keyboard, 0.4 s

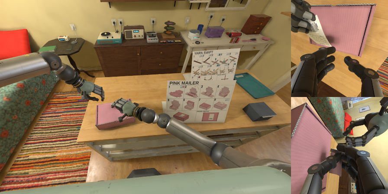R -180 547 386, -84 26 47, -16 -96 25, 0, tips 0 -5 144, 23 3 146, 0 8 146, -23 3 146. L -295 537 435, 36 93 9, -89 37 -25, 21, tips 0 20 145, 23 -18 146, 0 -18 147, -23 -18 146. Base. Head -5 50. Camera 1527, 0 77 64, 100 0 0

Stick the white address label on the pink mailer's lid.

R> a3 f34 s4 k10 q1 l3 L> d74 f31 w14 k4 q10 l1
